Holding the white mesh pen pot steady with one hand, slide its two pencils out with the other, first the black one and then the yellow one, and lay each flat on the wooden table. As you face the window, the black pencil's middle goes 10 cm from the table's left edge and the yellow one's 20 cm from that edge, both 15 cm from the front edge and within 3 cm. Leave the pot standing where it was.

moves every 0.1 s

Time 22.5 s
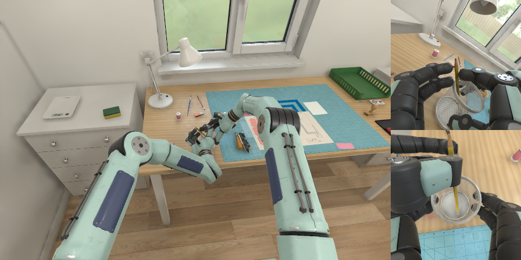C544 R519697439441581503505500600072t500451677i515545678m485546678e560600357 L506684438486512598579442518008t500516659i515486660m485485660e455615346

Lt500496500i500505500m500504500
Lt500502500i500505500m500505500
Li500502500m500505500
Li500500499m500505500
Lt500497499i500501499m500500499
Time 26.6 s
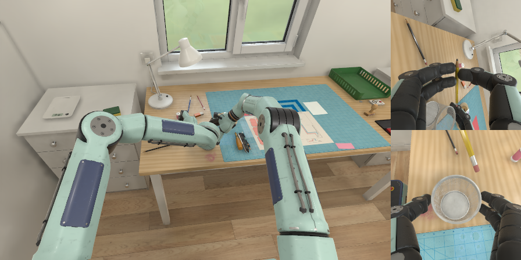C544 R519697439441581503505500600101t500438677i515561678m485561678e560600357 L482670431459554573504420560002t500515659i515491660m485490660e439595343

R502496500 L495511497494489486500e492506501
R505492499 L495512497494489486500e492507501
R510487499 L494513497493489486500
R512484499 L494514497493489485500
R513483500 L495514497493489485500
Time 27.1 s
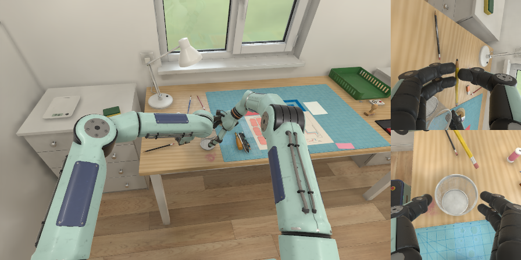C544 R522693438441581503505500600101t500437677i515561678m485561678e562597356 L479676429461570559474430566002t500515659i515491660m485490660e434598344

R512483499 L494514497493489486500
R512484499 L494515497493490486500
R511484499 L494515497493490486500
R511485499 L493516497493489487500
R510485499 L495516497492489487500e490514501
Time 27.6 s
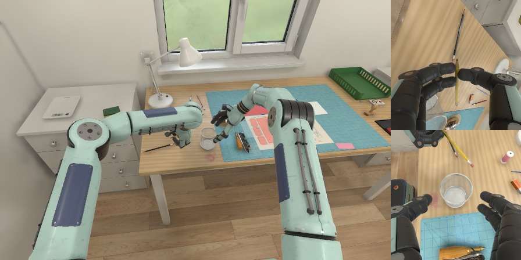C544 R529684438441581503505500600101t500437677i515561678m485561678e565591355 L477685427472587541442451565002t500515659i515491660m485490660e429603344

R509485500 L494518497492489486500e487517501
R508485500 L494518497492489486500e488517501
R507485499 L493519497492489487500
R507484499 L494521497491489487500
R505485498 L494521497491489488500
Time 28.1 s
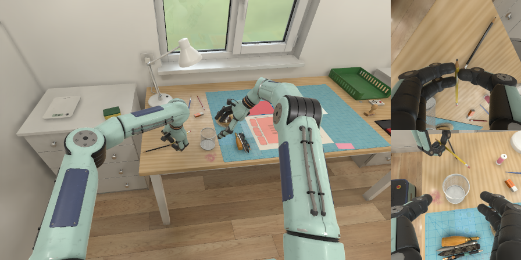C544 R533676438441581503505500600101t500437677i515561678m485561678e567587353 L474696425488597522421477557002t500515659i515491660m485490660e424612345

R503485499 L495522497492489489500
R501488499 L495521498494490490500
R501492499 L496521498495492491500
R500496499 L497520498496495494500
Re499500500 L498521498498497497500e499517500
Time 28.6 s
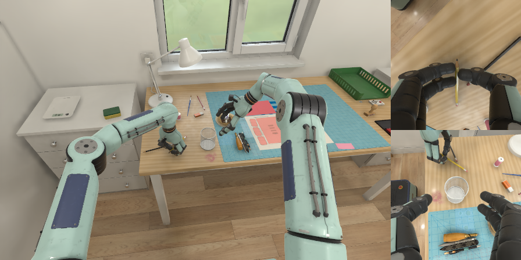C544 R534671437441581503505500600101t500437677i515561678m485561678e568584352 L472707424502600510410497544002t500515659i515491660m485490660e422621345

L499517499e499514500
L499513499500500500500
L499506500t500495497
R500500500
hold
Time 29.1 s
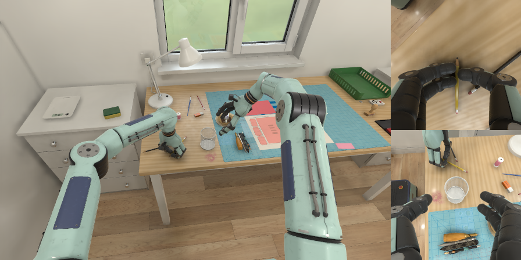C544 R534670437441581503505500600101t500437677i515561678m485561678e568584352 L472713423502600509410498544001t500515659i515491659m485491659e422625345

Lt500497498i500503499m500502500
hold
Lt500499500i500501500m500501500
Lt500501500i500499500m500500499
Lt500502500m500499499
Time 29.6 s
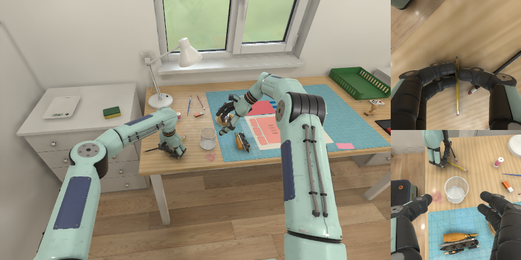C544 R534671437441581503505500600101t500437677i515561678m485561678e568584352 L472713423502600509410498544000t500514658i515492659m485491660e422625345

Lt500502500i500498500
Li500498500m500498500
Lt500503500i500494500m500495500
Lt500504500i500493500m500494500
Lt500503500
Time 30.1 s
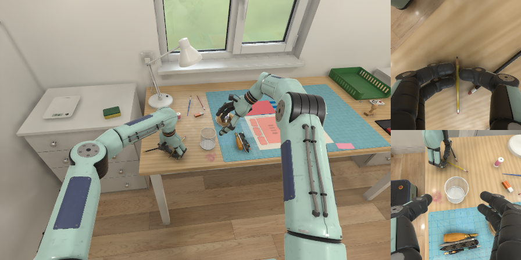C544 R534671437441581503505500600101t500437677i515561678m485561678e568584352 L472713423502600509410498544007t500517658i515488659m485487659e422625345

hold
hold
L500497500t500502501i500497501m500497501
L500491500t500503500i500495501m500495501
L500482499t500503500
